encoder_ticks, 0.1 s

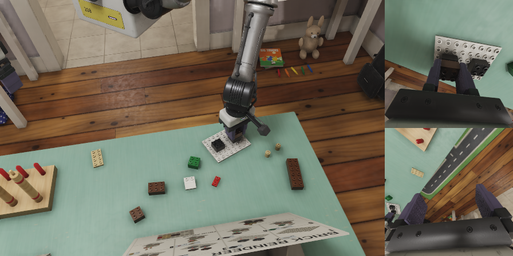R joints 104 -2 -83 66 -80 102 -111, 542 95 295, 0 0 -100, 0 -100 0, 94. L joints 10 122 -61 114 111 -36 55, 221 626 47, 0 1 -100, 89 -46 0, 30. Torso joints 183. Base. Camera 775 846 805, -51 -36 -78, -52 85 -5
3233,2028,1104,2794,1142,3205,788,94,2158,3436,1350,3341,3310,1640,2669,30,183,0,0,2048

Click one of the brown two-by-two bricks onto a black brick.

3233,2029,1104,2796,1142,3206,788,94,2147,3425,1350,3342,3294,1653,2685,0,183,0,0,2048
